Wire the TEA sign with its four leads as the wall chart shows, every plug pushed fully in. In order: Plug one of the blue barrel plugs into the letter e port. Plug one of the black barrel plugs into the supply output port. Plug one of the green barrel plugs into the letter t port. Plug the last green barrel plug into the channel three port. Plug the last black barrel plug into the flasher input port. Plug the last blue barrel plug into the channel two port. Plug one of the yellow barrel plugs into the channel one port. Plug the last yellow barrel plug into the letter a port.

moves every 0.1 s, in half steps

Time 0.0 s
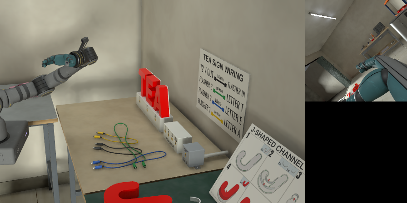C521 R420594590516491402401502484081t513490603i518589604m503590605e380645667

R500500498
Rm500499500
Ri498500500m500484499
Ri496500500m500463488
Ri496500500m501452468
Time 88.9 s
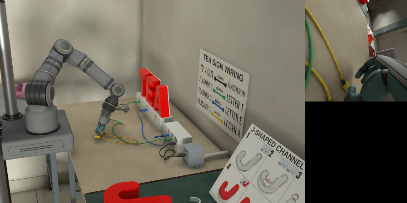C521 R445699654467594508476500403010t515523591i515555592m505536562e401608679

R506540497
R504530497
R502518498
hold
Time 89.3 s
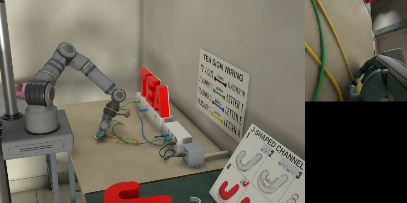C521 R446705654466594508476500403010t515523591i515555592m505536562e404611680

hold
Rt500502500i500498500
Rt500504500i500495500
hold
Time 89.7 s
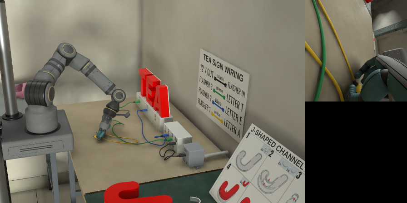C521 R446705654466594509476500403008t514525591i515554591m505536562e404611680

Rt500503500
Rt500502500i500496501
Rt500502500i500496501
Rt500497500i500496500
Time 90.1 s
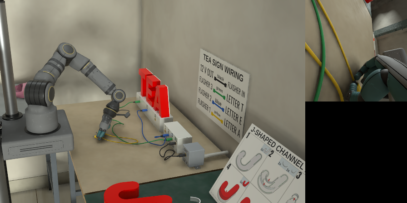C521 R446705654466594508476500403003t514528591i515550591m505536562e404611680

Ri501495500
R500502502i501495500
hold
Rt500501500i499500500
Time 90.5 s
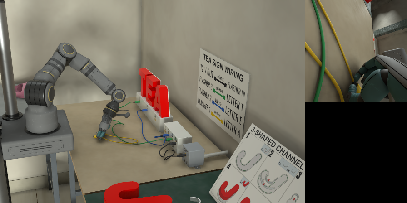C521 R446705654466594509476500403003t514525590i516545591m505536562e404611680

Rt501504499i500499499m500500499
Rt501506498i501497498m500500497
hold
Ri500497499m500500497
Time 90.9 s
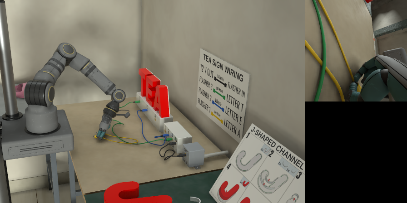C521 R446705654466594509476500403000t515528590i516544590m505537560e404611680

Ri500497499m500500497
Rt500504499
Rt500503500i500498500m500500497
Rt500503499i500497499
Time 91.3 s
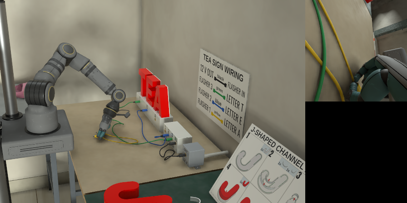C521 R446705654466594509476500403000t515528590i516544591m505537557e404611680

Rt500504499i500496499m500500498
Rt501505498i501496498m500501498
R500498498
R502478498i501496498m500501498
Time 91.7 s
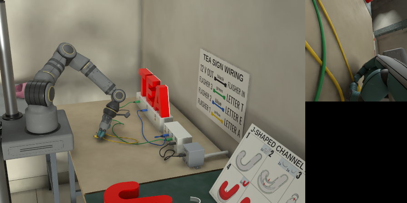C521 R446705654466594509476500403000t515528590i516543591m505537554e404611680

R504454497500504500500
R516432498500520500500t500503499i500497499
R528424498500540500500t500502499i500498499m500499501
R542434496500560500500m500499503
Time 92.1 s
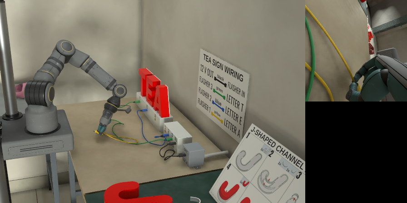C521 R447697654467594511469500405000t515528590i516544591m505538553e404607678

R552450495500574500500t500503499i500497499e566504481
R556470493500580500500
R557482492500584500500i501496498
R556490495500584502500t501504499
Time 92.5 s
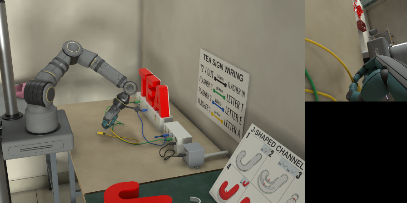C521 R455691654474594522435500424000t514528590i516543592m505537556e414608675

R556494495500584502500t501503499i501497499
R556494497500584500500
R556494495500584500500m500500501
R554496495500584500500i500497498
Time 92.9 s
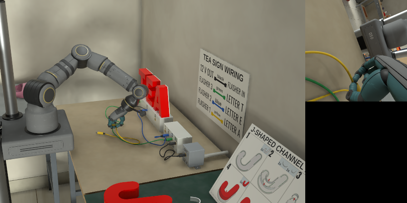C521 R463690654484594530411500454000t515528591i517543592m505537556e425610670

R554496497502584500500e552494453
R554496497502584500500
R556494499502584500500
R554494497500584500500
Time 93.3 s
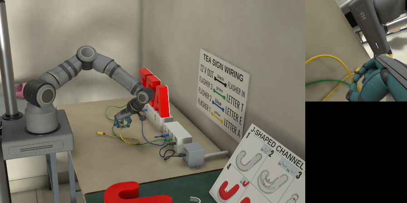C521 R471689653499594534400500497000t515528591i516543592m505537557e433610663

R556494499500584500500
R554494499500584498500
R554494499500584498500
R554494499500584498500
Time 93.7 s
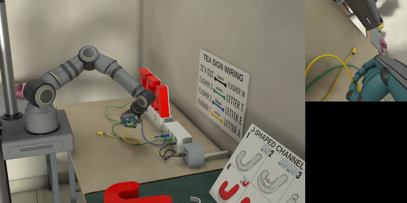C521 R481689653515594530410500544000t515528591i516543592m505537557e435609659

R557496501500584500500
R561500502502584500500e499494494
R563506504502582500500
R565518505502576498500
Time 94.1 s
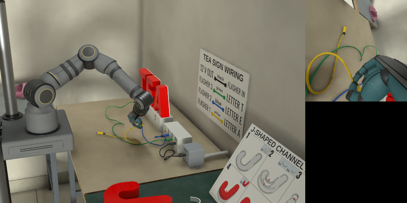C521 R490689653526594521438500578000t515528591i516543592m505537557e436607657

R566528507500566498500t500504499
R556536511500546500500i501496498
R544536510500528500500t501505498m500500499
R527528506i501495497m500500498
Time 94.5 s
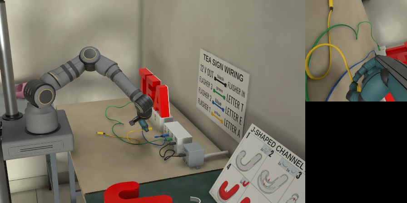C521 R499693654531594512463500593000t514529591i517543592m505537557e437610657

R515516504t501506498
Rt500504498m500501498
Rt500503499i500497498m500501500
Rm500500501
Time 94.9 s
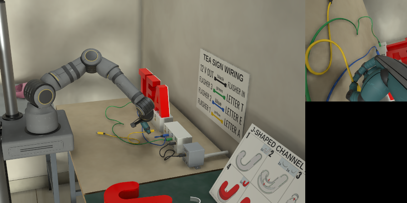C521 R501695655532594512465500594000t515529591i517543592m505537554e438611657

Rm500499502
hold
hold
R514498496500504500500
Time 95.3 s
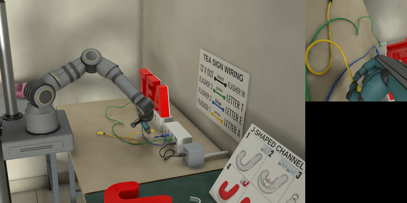C521 R501695655532594512465500594000t514529591i516544592m505536556e438611657

R529500494500508500500
R546500494500510500500
R554500495500512500500
R552500499500510500500
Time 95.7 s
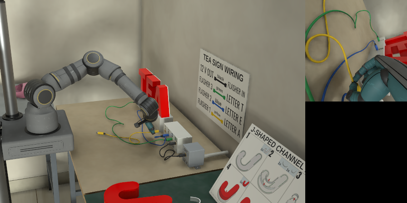C521 R507695654532594510470500595000t514529591i516544592m505536556e441613655

R545500502
R533498504
R525498505
R519498506
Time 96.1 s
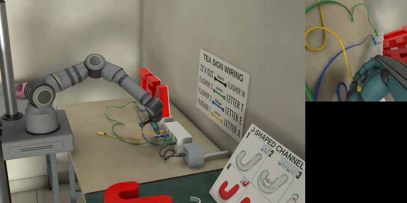C521 R512695654532594509472500596000t514529591i516544592m505536556e443616653

R517500506500498500500
R517500508500496500500
R517500508500494500500t500504499i501496498
R517500508t500505498i501495497
